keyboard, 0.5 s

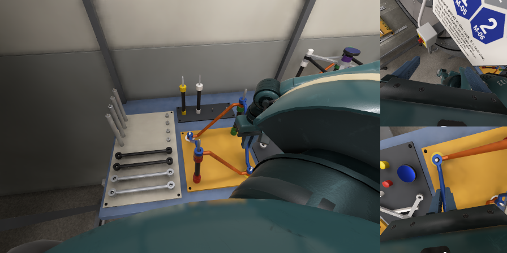R 191 483 355, -1 100 -1, -99 -2 -14, 10. L -292 37 -236, -35 84 41, 68 -8 73, 110. Base. Head -42 48. Camera 561, 0 74 67, 100 0 0

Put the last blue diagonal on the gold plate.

R> f3 z36
